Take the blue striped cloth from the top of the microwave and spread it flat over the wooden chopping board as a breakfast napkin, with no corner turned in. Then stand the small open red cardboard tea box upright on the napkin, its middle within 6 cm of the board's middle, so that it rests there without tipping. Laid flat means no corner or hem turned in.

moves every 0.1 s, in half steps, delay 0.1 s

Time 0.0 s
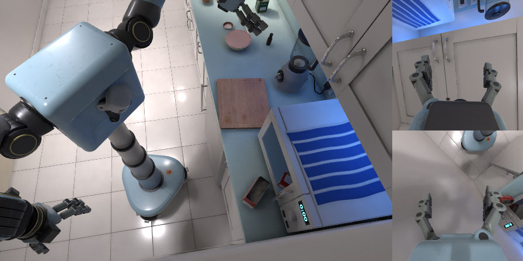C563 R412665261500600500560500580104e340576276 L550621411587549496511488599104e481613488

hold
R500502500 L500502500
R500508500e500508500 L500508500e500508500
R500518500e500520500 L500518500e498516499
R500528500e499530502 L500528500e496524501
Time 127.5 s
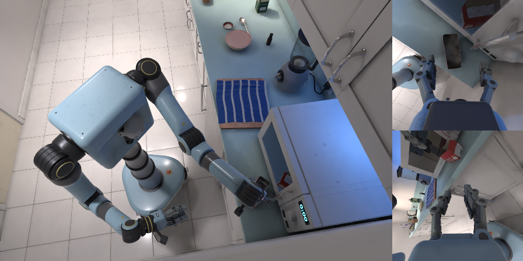C563 R483767286586537536490580441030e373780303 L561743302539589523568489427090e492721347

R500542500e501544498 L499542502e501548498
R500544500e501544498 L500544500e501548498
R500542500e501544498 L500542500e501548498
R497536501e501544496 L499536502e501544496
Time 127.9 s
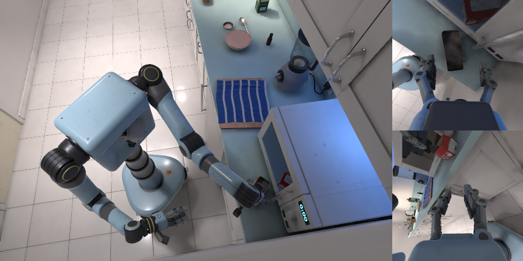C563 R483775286586537536490580441030e373787302 L561751302539589523567489427090e492729347

R497526501e503540492 L499524502e501538496
R499516502e504528495 L498514499e501524496
R500506500
L499500502
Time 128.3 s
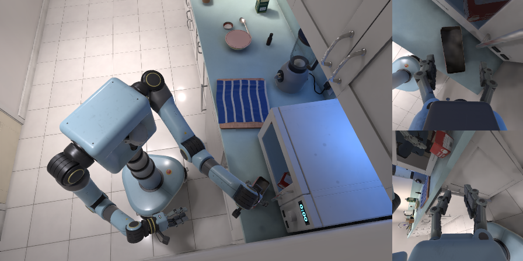C563 R483781286586537536490580441030e373795301 L561757302539589523568489427090e492737346

hold
L499504502
hold
hold
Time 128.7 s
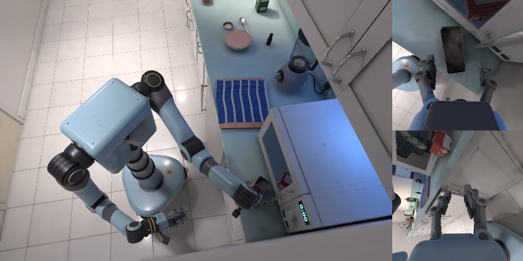C563 R483780286586537536490580441030e373795301 L561757302539589523568489427090e492737346

L501508504500498500500
L504522508
L509546512
L510564514500498500500
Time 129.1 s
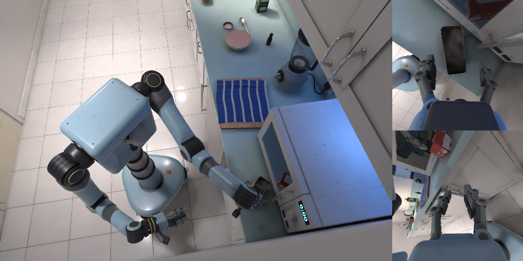C563 R483781286586537536490580441030e373795301 L562760303538589523568489428090e492739347

L508578513
L507576511
L504558506
L501536503500500500492
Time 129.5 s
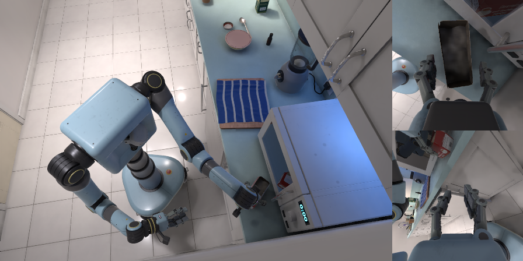C563 R483781286586537536490580441030e373795301 L564773305538589524569490428090e491745349

L500518500
L499512502500500500486
L499510502
L499508502
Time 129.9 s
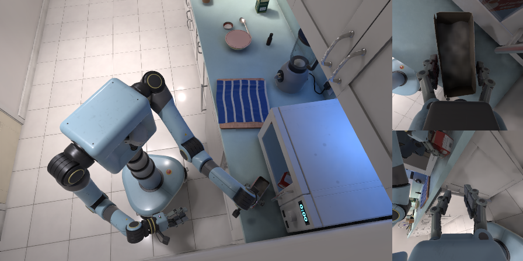C563 R483781286586537536490580441030e373795301 L564778305538589524569489428077e491747350

hold
L500500500500500500492
L500498500
hold
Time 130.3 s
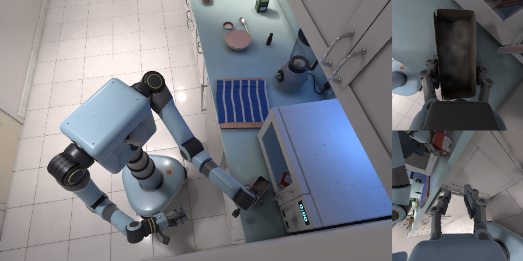C563 R483781286586537536490580441030e373795301 L564779306538589524569490428070e491747350

hold
hold
L500500500500502500497
hold
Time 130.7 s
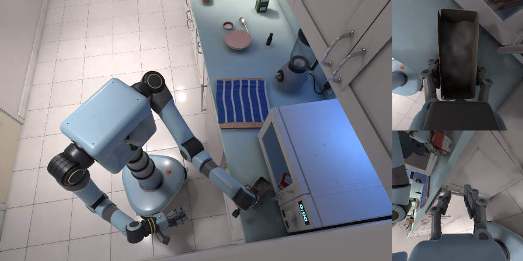C563 R483781286586537536490580441030e373795301 L564779306538589524569490428066e491747350

hold
L500498500498500499500
R500494500 L500494500
R500482500e502484501 L500484500e499484502
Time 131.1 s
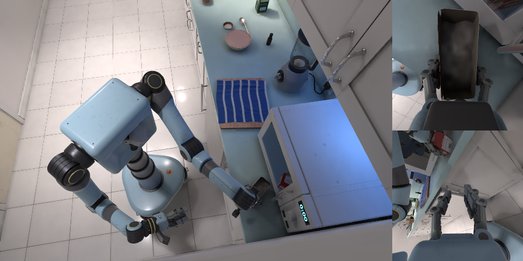C563 R483781286586537536490580441030e373795301 L564779305538589524569490428066e491747350

R500470500e501470503 L500470500e499468502
R499460502e499458504 L499456502e499452502
R497454501e499456502 L497450501e499450502
R499442502e503454497 L500440500e500444500
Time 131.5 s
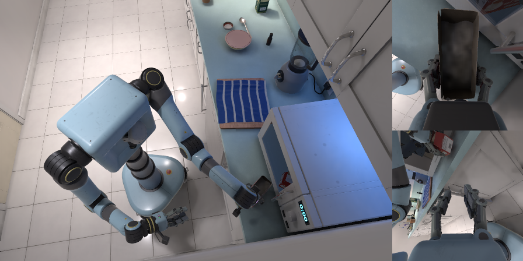C563 R483774286586537536490580441030e373790301 L564773306538589523569490428065e491742350

R500444500e503454497 L500442500e500446500
R500450500e502454501 L499450502e500448500
R500454500e500454500 L497454501e499450502
R499456502e499454502 L497456501e499450502
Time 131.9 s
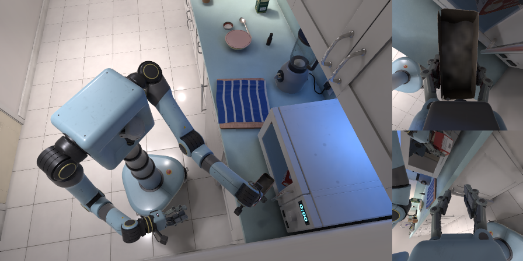C563 R483763286586537536490580441030e374780301 L564762306538590523569490428065e491731350

R499454502e499454502 L500454500e499450502
R497454501e499454502 L499454502e500450500
R498452499e500454500 L499450502e500450500
R498454499e500454500 L497452501e500450500
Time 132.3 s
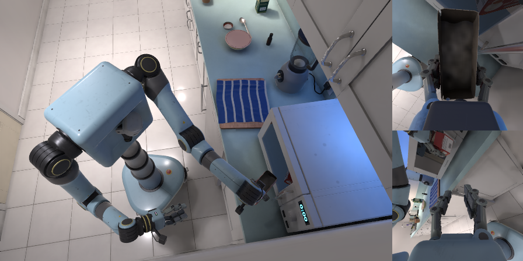C563 R483754286586537536490580441030e374771301 L564753306538590523569490428065e491721351

R500454500e499454502 L500452500e500450500
R499454502e501454503 L500454500e500450500
R499454502e499454502 L500454500e500452500
R499456502e499456502 L497456501e500454500
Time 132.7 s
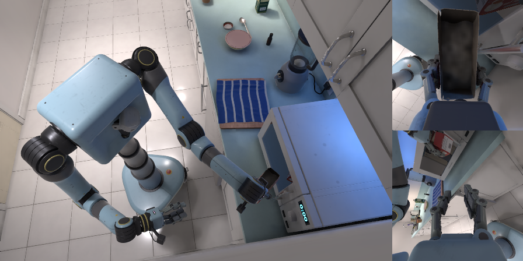C563 R483745286586537536490580441030e374762301 L564743305538590523569490428065e491711351

R500456500e499456502 L497454501e500454500
R500454500e500454500 L500454500e500452500
R498454499e499454502 L500454500e500450500
R497456501e497454501 L500454500e500452500
